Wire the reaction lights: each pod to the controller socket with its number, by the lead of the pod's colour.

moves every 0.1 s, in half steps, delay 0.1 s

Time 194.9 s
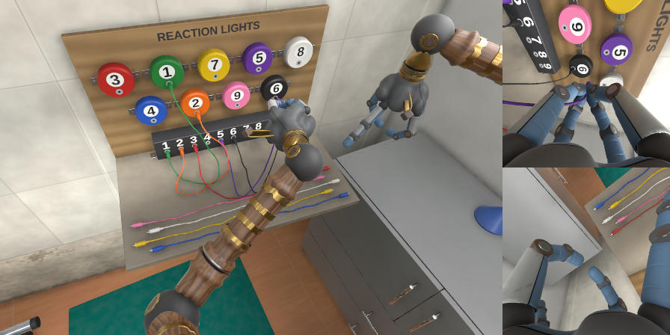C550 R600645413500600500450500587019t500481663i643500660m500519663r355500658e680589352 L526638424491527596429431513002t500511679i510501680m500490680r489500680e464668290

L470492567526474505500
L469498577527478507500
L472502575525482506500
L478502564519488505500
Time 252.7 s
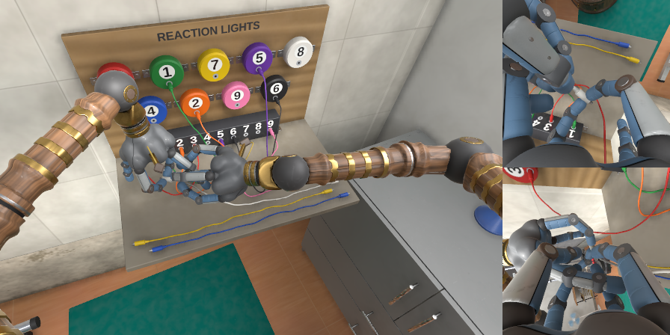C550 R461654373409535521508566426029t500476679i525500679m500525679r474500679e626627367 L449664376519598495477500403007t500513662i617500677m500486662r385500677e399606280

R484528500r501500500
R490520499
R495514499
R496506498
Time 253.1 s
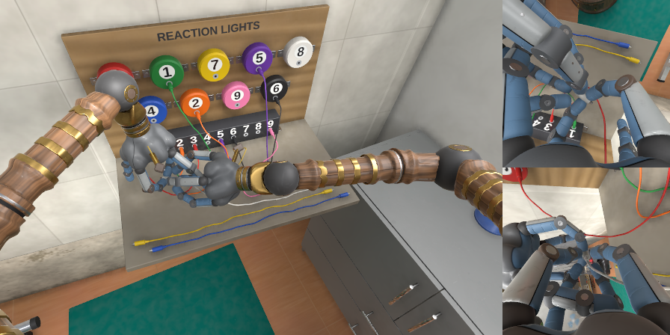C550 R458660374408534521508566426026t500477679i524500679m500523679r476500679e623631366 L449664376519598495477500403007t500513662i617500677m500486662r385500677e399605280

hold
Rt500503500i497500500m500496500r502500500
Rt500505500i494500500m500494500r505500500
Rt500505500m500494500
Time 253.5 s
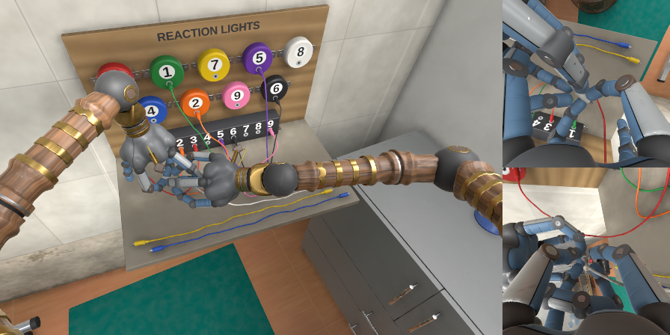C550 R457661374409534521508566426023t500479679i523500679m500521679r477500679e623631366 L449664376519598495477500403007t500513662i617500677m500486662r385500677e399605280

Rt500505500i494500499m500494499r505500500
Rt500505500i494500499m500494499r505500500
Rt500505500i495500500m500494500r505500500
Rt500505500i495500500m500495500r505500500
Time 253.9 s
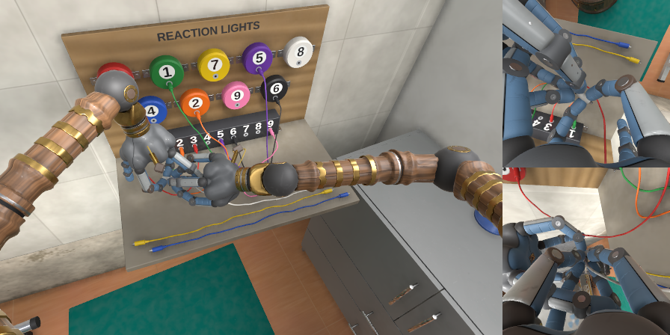C550 R457661374409534521508566426009t500485679i515500679m500514679r483500679e623631366 L449664376519598495477500403007t500513662i617500677m500486662r385500677e399605280

Rt500505500i495500500m500494500r506500500
Rt500502500i494500500m500494500r506500500
Rt500500499i493500499m500498499r507500499
Ri491500500r502500499
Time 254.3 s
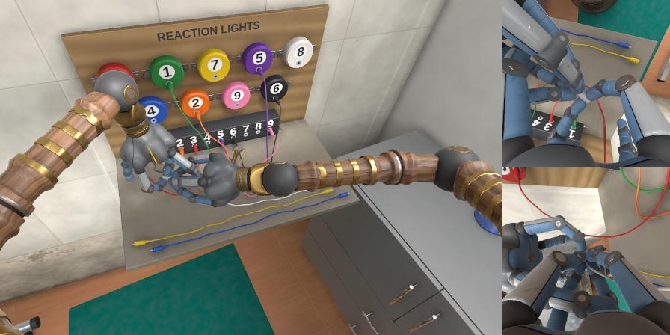C550 R457661374409534521508566426004t500488680i512500681m500511681r488500680e623631366 L449664376519598495477500403007t500513662i617500677m499486662r385500677e399605280

Rt500504498m500494497r504500497
Rt500507497i491500494m500489495r509500495
Rt500509496i489500490m500486493r513500493
R496502498i489500491
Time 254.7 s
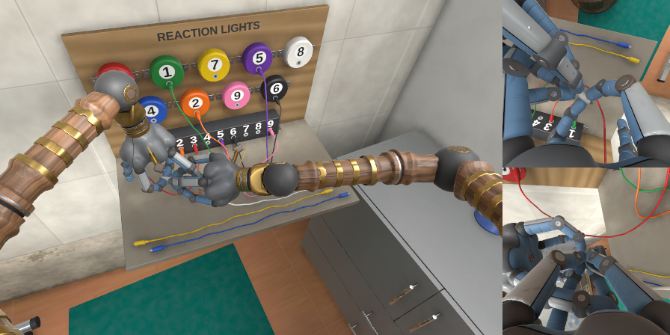C550 R457661374409534521508566426002t500488679i510500682m500510680r488500680e623631366 L449664376519598495477500403007t500513662i617500677m499486662r385500677e399605280

Ri489500493m500488494
R495502499
Ri488500493m500487493r513500493
Rt500509495i487500492m500486492r514500492
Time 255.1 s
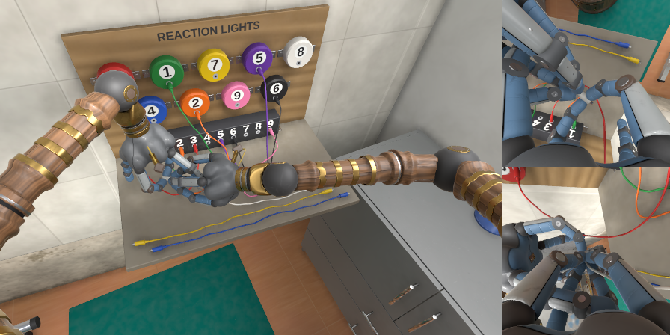C550 R457661374408534521508566426001t500488679i510500680m500509680r489500680e622631366 L448664376519598495477500403007t500513662i617500677m499487662r385500677e399605280

Rt500510494i486500491m500484491r515500491
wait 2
Rr515500492 Lt500496497i499500500m501506496
Lt500501500i499500500m500501500
Li501500500m500499500
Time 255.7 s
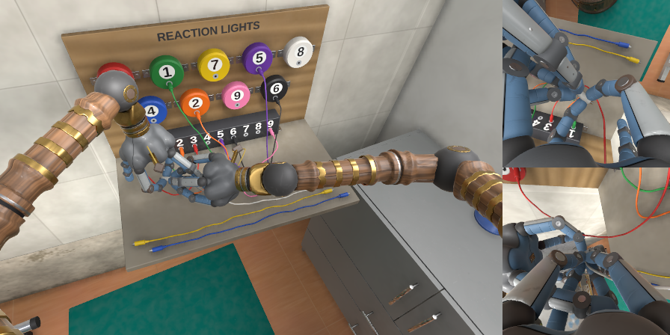C550 R457661374408534521508566426001t500488679i510500680m500509680r489500680e622631366 L448664376519598495477500403007t500513662i616500677m499486662r385500677e399605279

Lt500501500i501500500m500498500
Rt500509496i488500493m500487493r513500493 Lt500502499m500498499
Rt500508496i490500494m500488494r511500494 Lt500503499m500497499
Lt500505500i512500494m501496500r487500494
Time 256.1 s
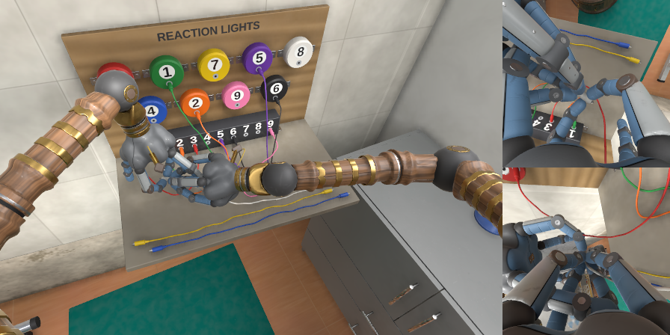C550 R457661374408534521508566426001t500488680i510500680m500509680r489500680e622631366 L449664376519598495477500403012t500515662i617500677m499484662r385500677e399605280

Li517500490r483500491
Li518500489r480500488
Li515500489r484500489
L495500499i513500490r486500490
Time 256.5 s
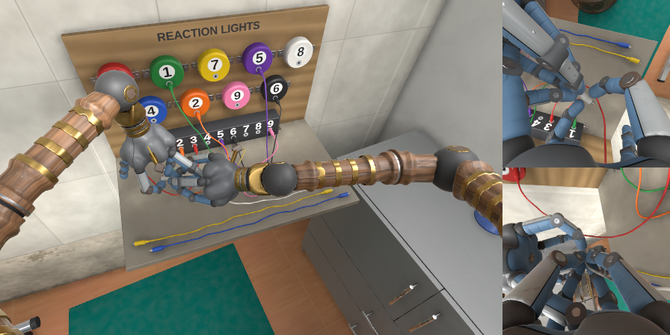C550 R457661374409534521508566426001t500488680i510500680m500509680r489500680e622631366 L449664376519598495477500403020t500520663i634500667m499481663r366500667e399605280

L487496501i506500495r491500493
L474482504i507500494r495500496
L457466507i508500494r498500498
L446450507
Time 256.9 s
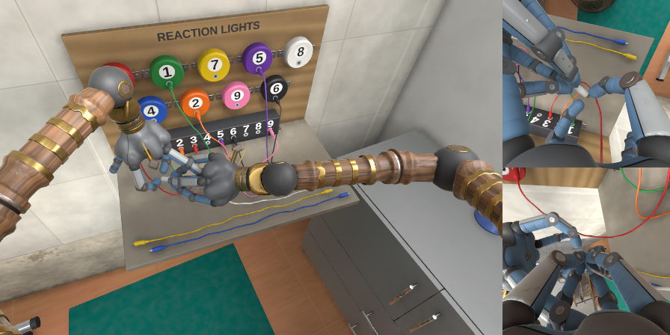C550 R457661374409534521508566426001t500488680i510500680m500509680r489500680e622631366 L446662377519598495477500403020t500520663i642500661m499480663r355500659e399604280

L441434507i502500498e501446521
R505502501501502497500 L441436495499494503500r497500497
R518508510500508496500 L442452474500486507500r495500496
R536514521496516493500 L445474451498478513500
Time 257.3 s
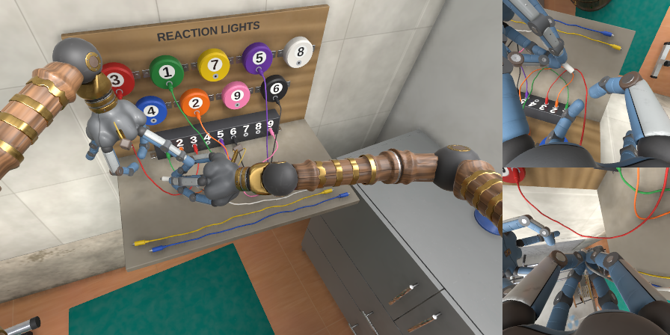C550 R458661375409535523507566426001t500488680i510500680m500509680r489500680e622631366 L432648378518598496480499402020t500520663i646500657m499480663r357500661e397596279

R553520534494524490500 L448490436500472516500r497500497
R566522544496530489500 L450498427500468516500e473482444
R570526547496534489500t500509495i488500493m500487492r513500492 L452502426500468516500
R571528549497536490500t500510494i486500492m500485491r515500491 L455500436501472513500
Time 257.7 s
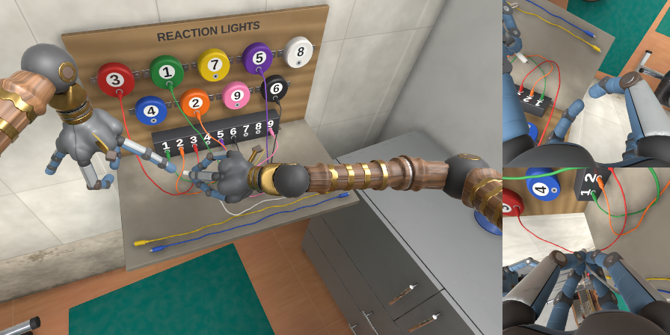C550 R471666384418543538497563423001t500488680i510500680m500509680r489500680e629635363 L421645364507600499502499400020t500520663i646500657m499480663r354500657e390593265

R571528549498536492500 L466502450501478509500
R572528550500538493500 L480502470499488505500
R571528549502538496500 L490502487499496503500
R572530550504538500500e534556445
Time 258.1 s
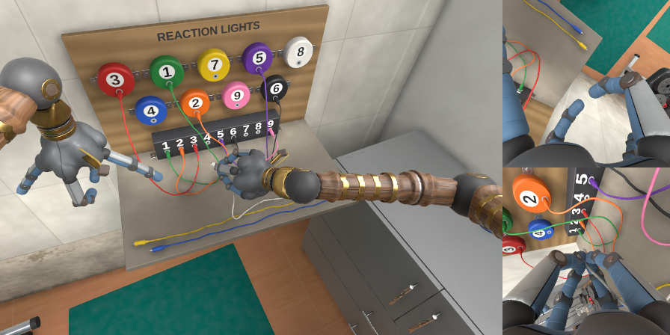C550 R486671394431547555482562424001t500488679i510500679m500509680r489500680e635643356 L415645355500600500516500401020t500520663i646500657m499480663r354500657e387592254

R572530550505538501500e532556441
R571528549508536502500e528554441
R571528549509536504500e524552439
R567530551511536507500e521550438
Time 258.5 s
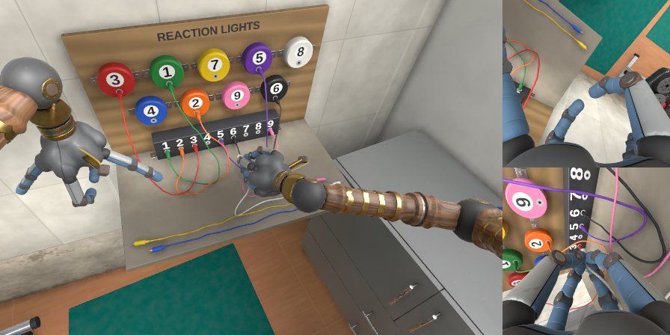C550 R502677406448544573462565434001t500488679i510500679m500509680r489500680e640655345 L414645355500600500516500401020t500520663i646500657m499480663r354500657e386592254

R566530552514534508500 L498502497
R550532556513528506500
R523532563510518506500
R502530571507510503500
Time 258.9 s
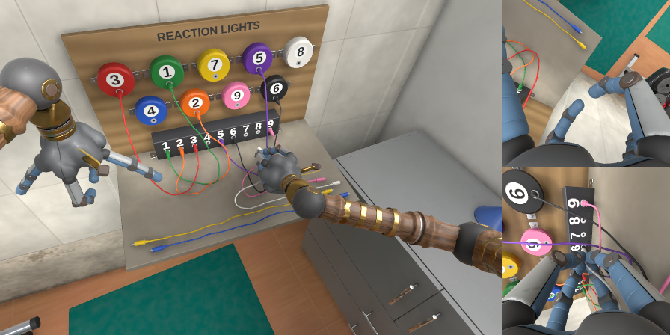C550 R518684421466534588443567452001t500488679i510500679m500509680r489500680e641664334 L414645355500600500516500401020t500520663i646500657m499480663r354500657e386592254

R492530572
R490526569
R495522561
R496518549
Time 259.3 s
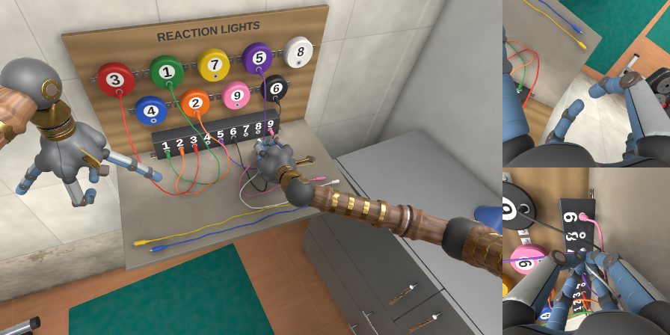C550 R517690437468532589441567455001t500488679i510500679m500509680r489500680e635664337 L414645355500600500516500401020t500520663i646500657m499480663r354500657e386592254

R495512535
R495504524t500509495i488500493m500487492r513500492
Rt500508496i490500494m500489493r511500494
R497500502
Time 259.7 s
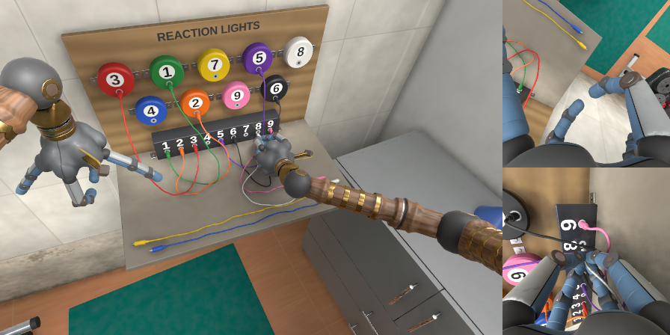C550 R517692444468532589441567455001t500488679i510500679m500509680r489500680e633662340 L414645355500600500516500401020t500520663i646500657m499480663r354500657e386592254

hold
hold
hold
R500502500
R502502503
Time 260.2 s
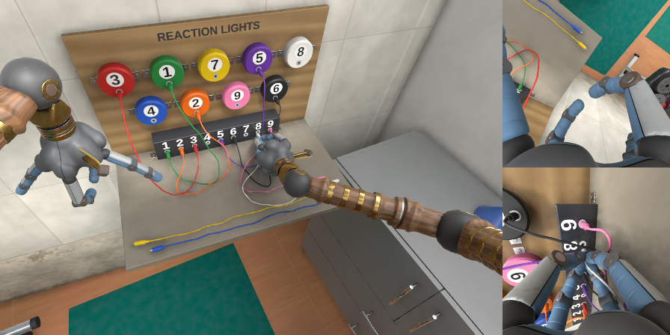C550 R516692444468532589441567455001t500489679i510500679m500509680r489500680e632661341 L414645355500600500516500401020t500520663i646500657m499480663r354500657e386592254

R507504508
R506504510498500501500
R502504511
R499502510
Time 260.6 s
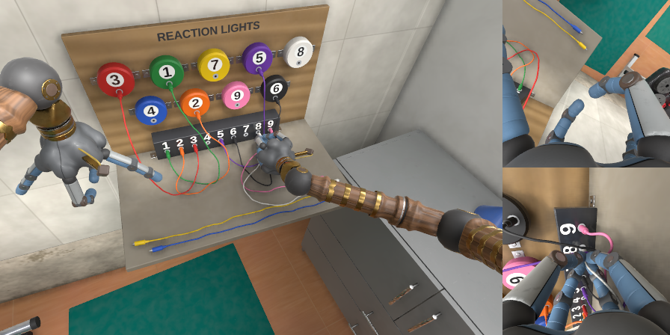C550 R518692446468533589441567454001t500489679i510500679m500509680r489500680e633661341 L414645355500600500516500401020t500520663i646500657m499480663r354500657e386592254

R497504507
R498506504
R497508507t500509495i488499493m500486492r513500492
R498510508i487499493m500485492r515500492
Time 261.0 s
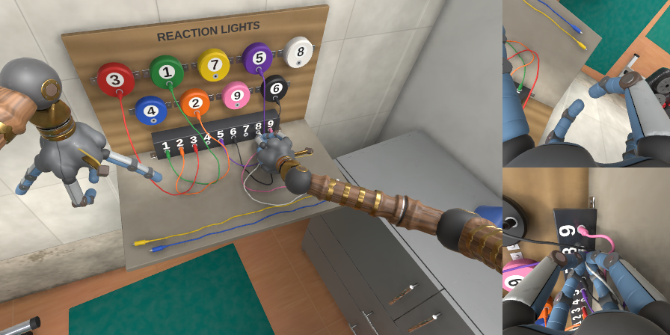C550 R518693447468533589441567454001t500489679i510501679m500510680r489500680e632661341 L414645355500600500516500401020t500520663i646500657m499480663r354500657e386592254

Rt500510494i486499492m500484491
Rt500510495
hold
hold
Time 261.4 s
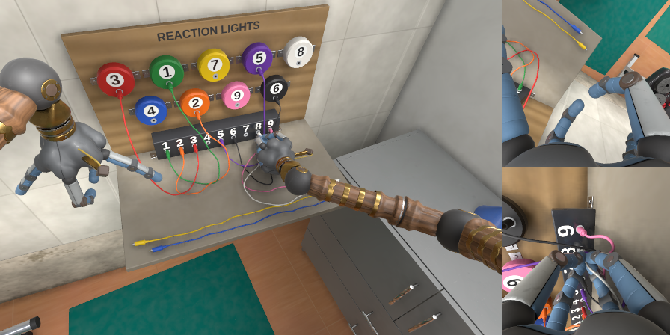C550 R518694447468533589441567454001t500489679i510501679m500509680r489500680e632661341 L414645355500600500516500401020t500520663i646500657m499480663r354500657e387592254

R497504511
R495506515
R495506519
R495506526
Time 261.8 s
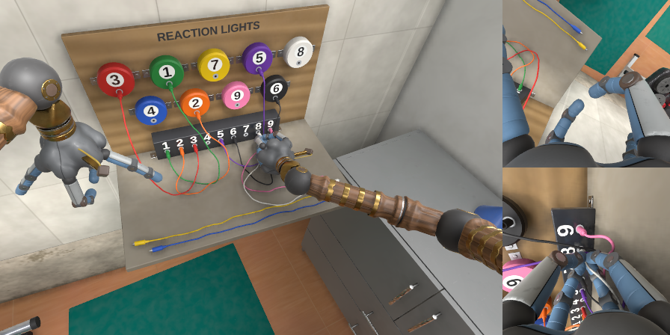C550 R517694447468533589441567454001t500489679i510501679m500510680r489501680e632661341 L414645355500600500516500401020t500520663i646500657m499480663r354500657e387592254

hold
R498506527
hold
R496508525
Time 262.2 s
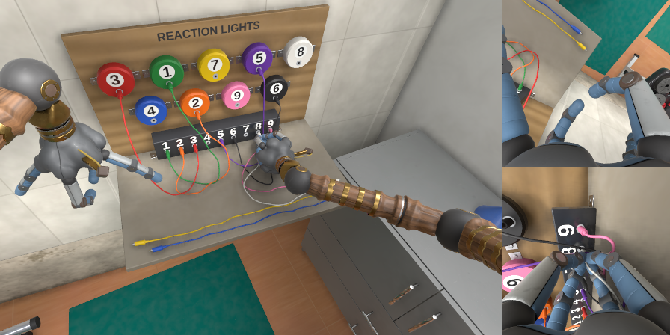C550 R517694448467533589441566454001t500490679i509501679m500510680r489501680e632660342 L414645355500600500516500401020t500520663i646500657m499480663r354500657e387592254

hold
hold
R498508524
R500508519
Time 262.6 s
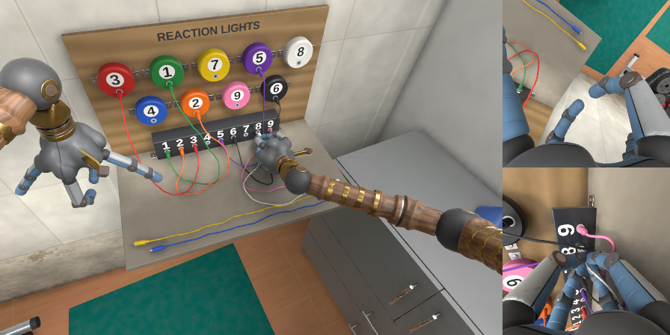C550 R517694448467533589441566454001t500490679i509502679m501510680r489502680e632660342 L414645355500600500516500401020t500520663i646500657m499480663r354500657e387592254

R500506512
R502506503
R502502496
R500498488
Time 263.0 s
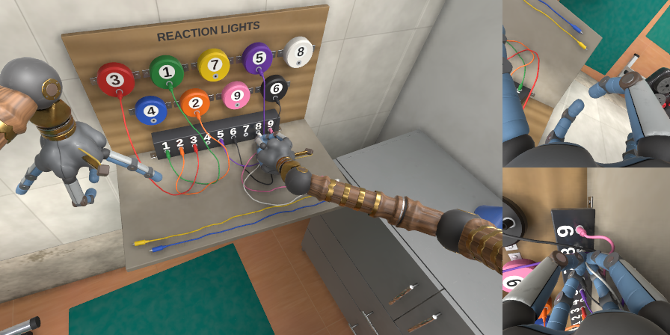C550 R518694447468533589441566454001t500490679i509501679m501510680r489502680e632661341 L414645356500600500516500401020t500520663i646500657m499480663r354500657e387592254

R495494484
R491490482t500508495i488499493m499485492r513499492
R494490485t500507496i490499494m499487493r511499493
R494492490
